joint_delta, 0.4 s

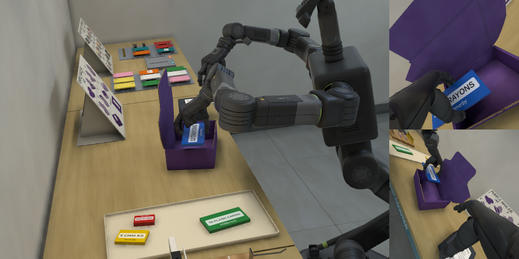R joints 106 78 -79 109 110 -61 -17, 482 -292 983, 12 13 -98, 66 73 18, 96, tips 15 -12 123, 23 104 125, 6 106 125, -10 40 66, -22 39 60. L joints 108 28 -89 109 63 -87 83, 523 52 920, 0 1 -100, -100 -3 0, 70, tips 15 -6 124, 24 -91 125, 6 -90 125, -10 -42 56, -22 -42 51. Torso joints 184. Base. Camera 258 1755 1643, 14 -91 -38, -99 -12 -8

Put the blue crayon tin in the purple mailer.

R501500501501500499502500t500501500i500502500m500500500r500500501l501500500 L499382492412496489538485t501480499i500512500m500510499r500500501l500500500 B500500500
